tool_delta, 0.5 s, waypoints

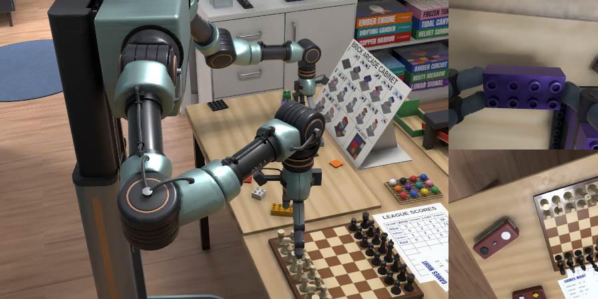R 115 782 931, 0 100 0, 0 0 100, 126, tips 0 -75 146, 12 74 147, -12 74 147. L 245 1032 1821, 0 100 0, 29 0 -96, 57, tips 0 38 139, 12 -37 139, -12 -37 138. Base. Camera 1107, -2 54 84, 100 3 0

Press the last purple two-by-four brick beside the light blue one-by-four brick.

R500499500500500500500 L455573448500500497485t500479493i500516496m500516496 B500500500
